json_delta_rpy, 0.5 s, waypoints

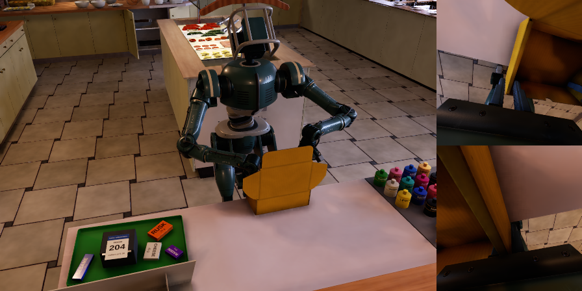R 402 -126 780, -27 -1 -96, 2 -100 0, 9. L 413 122 867, -13 -8 -99, 4 -100 7, 18. Base. Camera 1646 -544 1790, -84 20 -50, 24 97 -2

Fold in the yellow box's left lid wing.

{"right": {"position": {"x": -1.1, "y": -0.7, "z": -4.1}, "rotation": {"roll": -0.2, "pitch": 1.6, "yaw": -0.1}, "grip": 0.00}, "left": {"position": {"x": 37.2, "y": 85.5, "z": 38.3}, "rotation": {"roll": -18.7, "pitch": -6.4, "yaw": 2.3}, "grip": 0.00}}
